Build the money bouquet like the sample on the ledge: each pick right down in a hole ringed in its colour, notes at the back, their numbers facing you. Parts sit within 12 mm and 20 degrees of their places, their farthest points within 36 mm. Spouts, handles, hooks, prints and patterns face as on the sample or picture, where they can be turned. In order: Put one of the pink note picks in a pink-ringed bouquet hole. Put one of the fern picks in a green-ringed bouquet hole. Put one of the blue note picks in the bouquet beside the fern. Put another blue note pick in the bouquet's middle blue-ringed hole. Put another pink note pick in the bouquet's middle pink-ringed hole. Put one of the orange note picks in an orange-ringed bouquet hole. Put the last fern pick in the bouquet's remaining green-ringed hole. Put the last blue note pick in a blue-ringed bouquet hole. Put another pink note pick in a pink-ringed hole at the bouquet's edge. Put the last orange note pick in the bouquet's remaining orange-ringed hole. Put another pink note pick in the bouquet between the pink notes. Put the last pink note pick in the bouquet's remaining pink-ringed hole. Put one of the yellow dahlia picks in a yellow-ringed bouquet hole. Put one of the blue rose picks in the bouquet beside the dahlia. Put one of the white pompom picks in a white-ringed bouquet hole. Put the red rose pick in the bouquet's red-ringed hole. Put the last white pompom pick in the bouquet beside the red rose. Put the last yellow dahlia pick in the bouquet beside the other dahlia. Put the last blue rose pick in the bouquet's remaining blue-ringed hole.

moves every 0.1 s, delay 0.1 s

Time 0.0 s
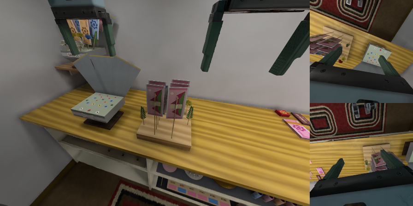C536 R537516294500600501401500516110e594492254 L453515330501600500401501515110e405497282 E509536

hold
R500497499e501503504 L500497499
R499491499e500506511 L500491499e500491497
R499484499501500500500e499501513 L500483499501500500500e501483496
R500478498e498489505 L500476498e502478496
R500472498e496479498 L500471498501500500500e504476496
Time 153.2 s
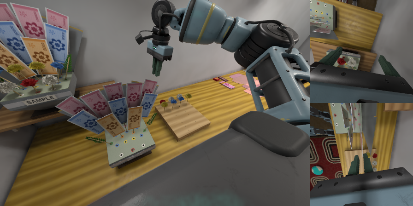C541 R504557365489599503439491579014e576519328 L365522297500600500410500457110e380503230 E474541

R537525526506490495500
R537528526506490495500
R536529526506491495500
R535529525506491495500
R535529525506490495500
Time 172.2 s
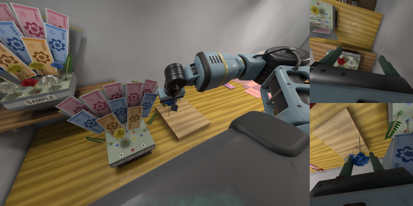C541 R514591350501591542404512476048e592532326 L365522297500600500410500457110e380503231 E474541

R462494461500489496500e456484512
R461496462499489495500e450483510
R459498464499489495500e447487507
R458499465499489495500e444490504
R458500465499489494500e442492500
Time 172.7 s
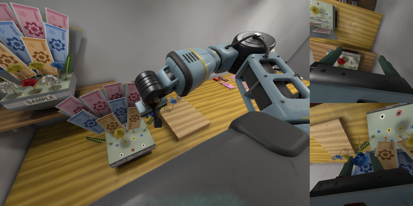C541 R490588327500591542413521454048e560523332 L365521297500600500410500457110e380503230 E474541

R458502466498489494500e442496497
R456500467499489495500e443496492
R456502468499489495500e445499489
R455502469498489494500e446500485
R454504473498489494500
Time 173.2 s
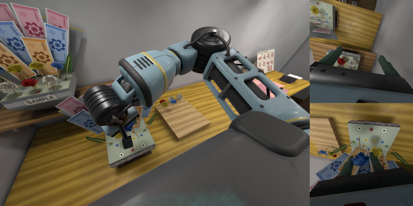C541 R466589309503592539428529437048e528521327 L365522297500600500410500457110e380503231 E474541

R453504478499489495500
R455504485499489495500
R458506492499490495500
R465508502499492496500
R471509509500494496500
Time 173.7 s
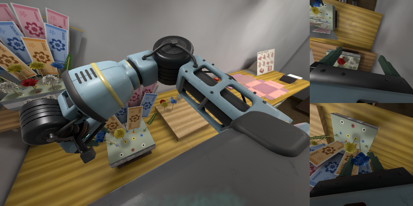C541 R444592302505593537443534425048e509525318 L365522297500600500410500457110e380503231 E474541

R480509511500496497500
R488508510500497499500
R494509509500498500500
R498510506
R500507503
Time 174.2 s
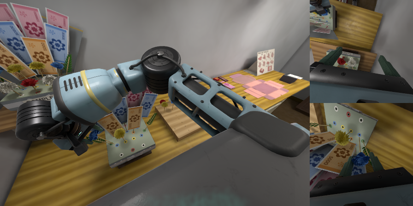C541 R436598307507593537449535421048e502531314 L365522297500600500410500457110e380503231 E474541

hold
hold
hold
R502503501
R503507501
R504510501
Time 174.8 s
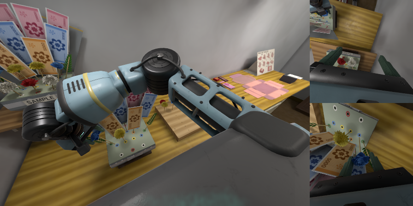C541 R437599307507593537449535422048e502531314 L365522297500600500410500457110e380503231 E474541

R504510502
R504509502
R503508501
R502505501
R502504501500500499500
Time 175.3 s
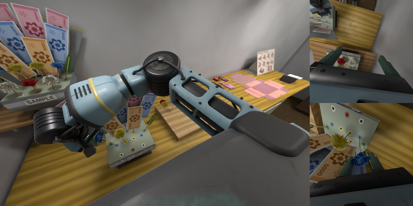C541 R438604308506592538449535422048e503534316 L365522297500600500410500457110e380503231 E474541

R501502501
hold
R501501501
R503505501
R504510502
R505513503
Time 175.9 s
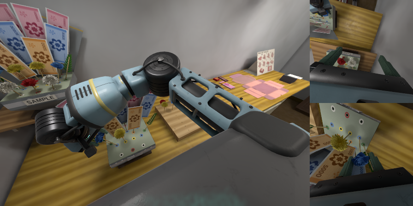C541 R439605308507592538449536421048e503534316 L365522297500600500410500457110e380503231 E474541

R506515504
R506516504
R506515503
R504510502
R502505501
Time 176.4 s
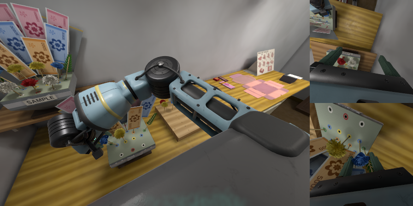C541 R441612309507592538449536422048e505537318 L365522297500600500410500457110e380503231 E474541

R502504501
hold
R502503501500500499510
R501502501500500499505
R500499499
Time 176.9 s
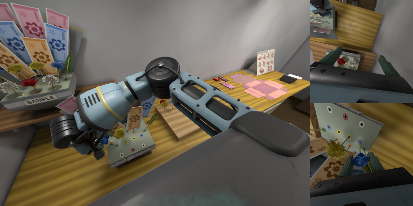C541 R442613310507592538450536422057e505538318 L365522297500600500410500457110e380503231 E474541

R499489496
R499481492
R500480492
R501481493500501500500
R505482495
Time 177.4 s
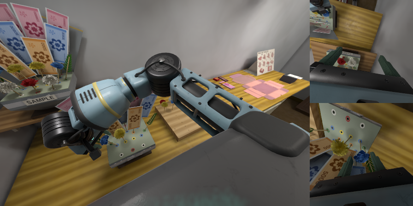C541 R441606307507592538450536421053e505534317 L365522297500600500410500457110e380503231 E474541

R509482497500502501500
R515481499500503502500
R523480504500504503500
R532482511500506504500
R540485517500508505500
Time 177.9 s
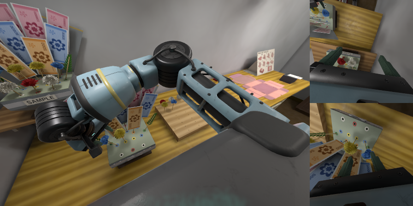C541 R448595306506592538445534424053e511527320 L365522297500600500410500457110e380503231 E474541

R544488521499508505500
R545490524499508505500
R545493526500508505500e555494514
R545495527500508505500e556496510
R544496528500508505500
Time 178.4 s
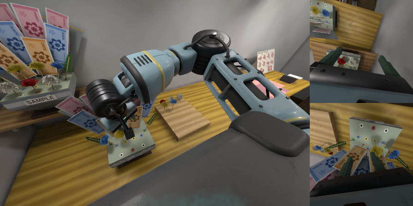C541 R474589319501593537430527434053e545522331 L365522297500600500410500457110e380503230 E474541

R544498528499508504500
R543498529499508504500
R543498530500509504500
R542500532500509505500
R540502533499508505500e551510488
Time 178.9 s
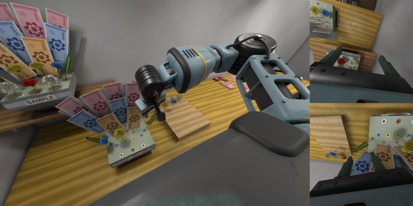C541 R499587336498593536418520446053e577527330 L365522297500600500410500457110e380503230 E474541

R539505535499508504500
R536507537500509504500
R531511540500510504500
R528514542500510504500
R522516544500510503500
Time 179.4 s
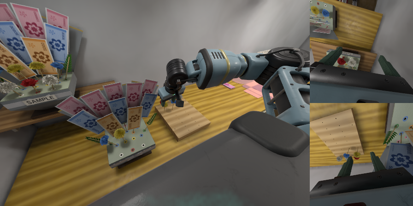C541 R518591356496593535409511461053e597535324 L365522297500600500410500457110e380503231 E474541

R518519546500510503500
R514521547500510503500e495507504
R512522547500510502500e489506507
R509523546501510502500e484508509
R507524545501510502500
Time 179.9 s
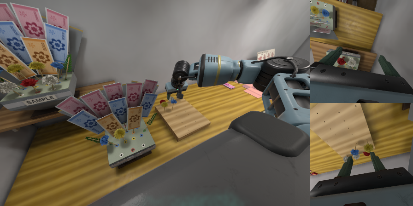C541 R527601379498594535403506477053e595538325 L365522297500600500410500457110e380503230 E474541

R506525545501510502500
R506529545500510502500
R505531542500510502500
R503533538501509502500
R502533531501508502500
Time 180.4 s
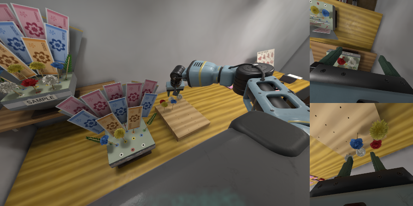C541 R532619406502594534400502498053e579549332 L365522298500600500410500457110e380503231 E474541

R501531524501506502500
R501524518500504502500
R502518512
R501509506
R499503502
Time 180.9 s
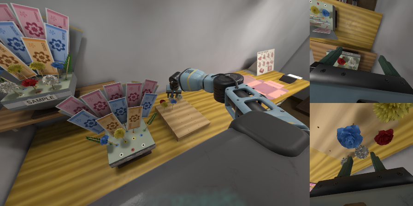C541 R534633416502594533400500507053e569558334 L365522298500600500410500457110e380503231 E474541

R498499500501500500500
R499500500
hold
hold
R500507502500500500513
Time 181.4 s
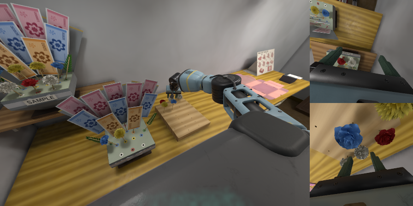C541 R534633417502594534400500507053e568558334 L365522298500600500410500457110e380503231 E474541

R500515505
R500520507
R500520508
R501518507
R501515505
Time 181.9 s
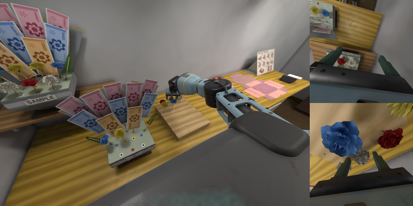C541 R534642420502594534400500507066e559566334 L365522298500600500410500457110e380503231 E474541

R500508502
hold
R500500500
hold
R500500500500500500495
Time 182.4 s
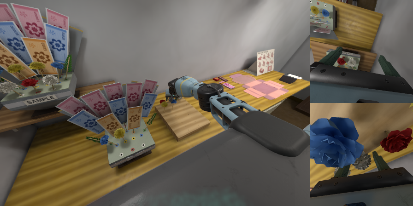C541 R534645421502594534400500507066e556568333 L365522298500600500410500457110e380503231 E474541

hold
R500500500500500500495
R500500500500500500495
R500500500500500500495
R500500500500500500495
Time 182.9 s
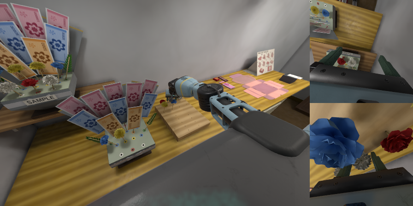C541 R534645421502594534400500507056e557568333 L365522298500600500410500457110e380503231 E474541

R500500500500500500495
hold
R500500500500500500495
R500500500500500500495
R500500500500500500504
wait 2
R500497500
R500493500
R500489500
